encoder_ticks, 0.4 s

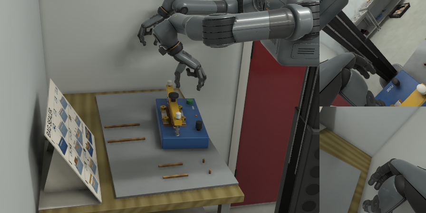R joints 4 70 -7 115 52 -63 31, 560 -401 282, 0 0 -100, 100 -1 0, 34, tips 16 22 124, 26 72 125, 6 72 125, -13 40 67. L joints 81 34 -82 97 120 -93 -111, 415 5 240, 1 0 -100, 99 -13 1, 62, tips 17 -7 124, 27 -86 125, 6 -86 125, -13 -41 67. Torso joints 851. Base. Camera 591 1430 840, -4 -90 -44, -100 3 3
2096,2844,1964,3352,2644,1331,2398,34,16,22,124,26,72,125,6,72,125,-13,40,67,2975,2436,1119,3152,3417,995,783,62,17,-7,124,27,-86,125,6,-86,125,-13,-41,67,851,0,0,2048

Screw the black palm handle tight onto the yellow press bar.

done
